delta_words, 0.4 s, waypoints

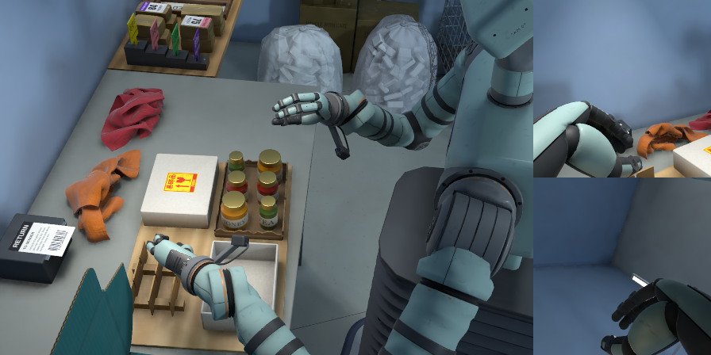R 18 673 802, -93 0 -36, 15 -91 -38, 19, tips 13 24 104, 18 55 105, 4 55 106. L -177 859 669, -15 65 75, 93 35 -12, 15, tips 13 -26 104, 18 -53 105, 4 -53 105. Base. Camera 1037, 0 72 70, 100 1 0

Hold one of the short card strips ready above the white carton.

R right 5 down 19 near 15 tipaway 6 cw 2 tipright 7 close 1t499500501i500500500m500500500 L left 13 down 68 near 15 ccw 3 tipright 20t500500501i500500500m500500500 B500500500
